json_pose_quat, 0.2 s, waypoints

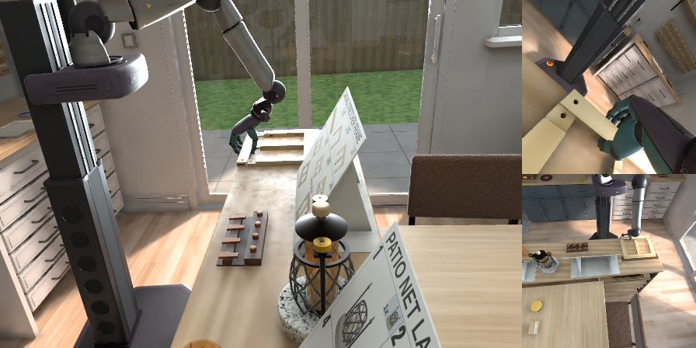R 428 180 16, 1 15 -99, -100 7 0, 30, tips 16 24 125, 21 69 125, 4 69 126, -13 69 121, -27 67 109. Base. Camera 518 -1178 552, -3 91 -42, 100 0 -7
{"arm": {"position": [0.428, 0.180, 0.016], "rotation": [0.058, -0.681, 0.729, 0.052], "gripper": 0.030, "thumb": [0.016, 0.024, 0.125], "index": [0.021, 0.069, 0.125], "middle": [0.004, 0.069, 0.126], "ring": [-0.013, 0.069, 0.121], "little": [-0.027, 0.067, 0.109]}, "base": [0.000, 0.000, 0.000]}

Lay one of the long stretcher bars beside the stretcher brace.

{"arm": {"position": [0.437, 0.180, 0.015], "rotation": [0.058, -0.679, 0.730, 0.052], "gripper": 0.017, "thumb": [0.016, 0.050, 0.116], "index": [0.020, 0.054, 0.121], "middle": [0.004, 0.063, 0.124], "ring": [-0.012, 0.063, 0.120], "little": [-0.027, 0.066, 0.109]}, "base": [0.001, 0.000, 0.000]}
